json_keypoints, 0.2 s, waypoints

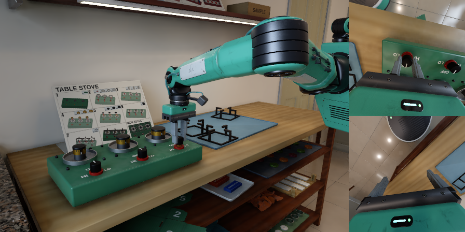R 341 -197 295, 0 0 -100, 28 96 -1, 110. L 230 656 97, -1 1 -100, -34 94 1, 28. Base. Camera -522 961 381, 91 -35 -24, -36 -93 0
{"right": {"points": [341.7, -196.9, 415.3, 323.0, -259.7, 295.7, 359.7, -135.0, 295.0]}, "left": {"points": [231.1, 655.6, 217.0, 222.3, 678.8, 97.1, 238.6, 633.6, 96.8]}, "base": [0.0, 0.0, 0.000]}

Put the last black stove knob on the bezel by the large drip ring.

{"right": {"points": [341.5, -197.1, 415.4, 322.8, -259.9, 295.6, 359.6, -135.2, 295.1]}, "left": {"points": [230.4, 654.9, 213.8, 226.3, 665.0, 93.9, 233.1, 646.1, 93.7]}, "base": [0.1, -0.1, 0.000]}
